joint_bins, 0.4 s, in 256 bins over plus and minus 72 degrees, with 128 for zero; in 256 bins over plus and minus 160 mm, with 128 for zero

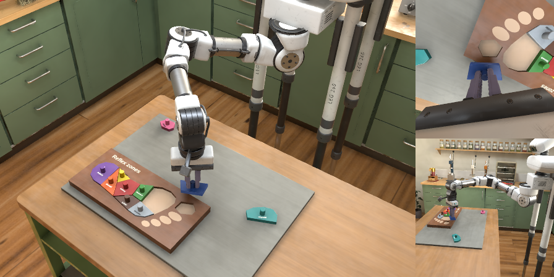R joints 44 103 -91 94 -77 88 8, 779 33 95, 0 1 -100, 66 -75 0, 14. Torso joints 605. Base. Camera 1407 553 1000, -59 -44 -67, -60 80 1

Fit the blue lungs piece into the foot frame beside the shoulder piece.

121 125 121 95 127 128 150 0 128 128 128 128
